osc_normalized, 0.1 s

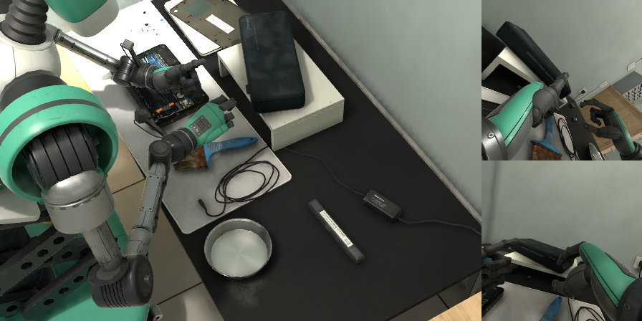R 533 52 146, 57 48 -67, 79 -7 61, 32, tips 15 23 125, 24 70 125, 6 70 125, -10 40 66, -21 39 59. L 518 147 129, 7 -100 2, -100 -7 -3, 0, tips 67 -95 80, 23 -42 60, 6 -41 60, -12 -35 48, -29 -43 57. Camera 126 -988 1412, 24 56 -79, 88 -47 -6

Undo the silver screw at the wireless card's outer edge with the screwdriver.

[0.000, 0.000, 0.000, 0.000, 0.000, 0.000, 0.34, 0.000, 0.000, 0.000, 0.000, 0.000, 0.000, 0.000, 0.000, 0.000, 0.000, 0.000, 0.000, 0.000, 0.000, 0.000, 0.031, 0.004, -0.001, 0.001, 0.002, 0.119, 1.00, 0.000, 0.000, 0.000, 0.000, 0.000, 0.000, 0.000, 0.000, 0.000, 0.000, 0.000, 0.000, 0.000, 0.000, 0.000]
